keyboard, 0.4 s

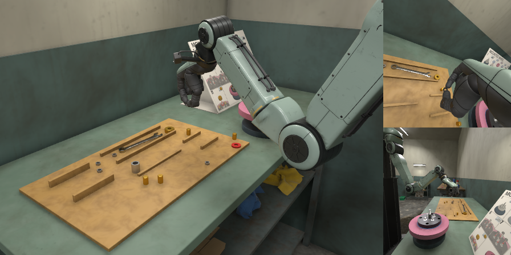R -8 349 944, -1 100 1, -38 -1 92, 1, tips 22 41 129, 25 68 131, 8 53 78, -14 51 70. Base. Camera 493, 0 41 91, 100 0 0

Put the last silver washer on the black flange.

> d52 r2 w22 e16 x1
